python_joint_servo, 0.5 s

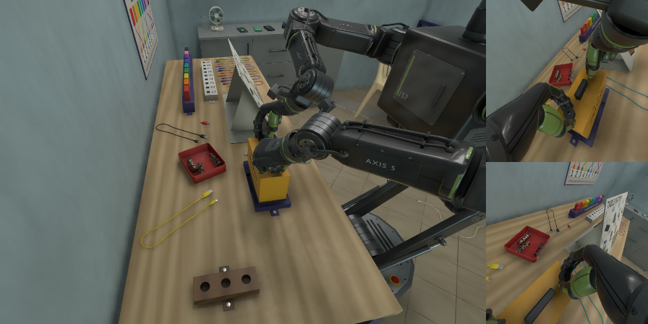R joints 102 14 -104 98 70 -104 158, 509 -68 139, 27 11 -96, 33 -94 -1, 18, tips 16 30 124, 24 63 125, 7 64 125, -10 43 56, -22 42 51. L joints 103 40 -108 96 108 -40 12, 511 70 139, -20 -22 -96, -75 66 0, 18, tips 15 -31 124, 24 -63 125, 6 -64 125, -10 -43 56, -22 -42 51. Torso joints 369. Base. Camera 671 503 566, -13 -73 -67, -98 18 0
right.servo_j([1.772, 0.242, -1.814, 1.718, 1.229, -1.818, 2.762])
right.gripper.move(0.018)
right.move_thumb(0.016, 0.030, 0.124)
right.move_index(0.024, 0.063, 0.125)
right.move_middle(0.007, 0.064, 0.125)
right.move_ring(-0.010, 0.043, 0.056)
right.move_little(-0.022, 0.042, 0.051)
left.servo_j([1.790, 0.705, -1.892, 1.674, 1.891, -0.693, 0.210])
left.gripper.move(0.018)
left.move_thumb(0.015, -0.031, 0.124)
left.move_index(0.024, -0.063, 0.125)
left.move_middle(0.006, -0.064, 0.125)
left.move_ring(-0.010, -0.043, 0.056)
left.move_little(-0.022, -0.042, 0.051)
torso.move(0.369)
base.move(0.000, 0.000, 0.000)

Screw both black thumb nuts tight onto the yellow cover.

right.servo_j([1.786, 0.304, -1.827, 1.801, 1.166, -1.731, 2.651])
right.gripper.move(0.024)
right.move_thumb(0.016, 0.027, 0.124)
right.move_index(0.024, 0.066, 0.125)
right.move_middle(0.006, 0.068, 0.125)
right.move_ring(-0.011, 0.042, 0.056)
right.move_little(-0.022, 0.042, 0.050)
left.servo_j([1.807, 0.709, -1.914, 1.693, 1.858, -0.672, 0.277])
left.gripper.move(0.024)
left.move_thumb(0.015, -0.027, 0.124)
left.move_index(0.024, -0.067, 0.125)
left.move_middle(0.006, -0.068, 0.125)
left.move_ring(-0.010, -0.043, 0.055)
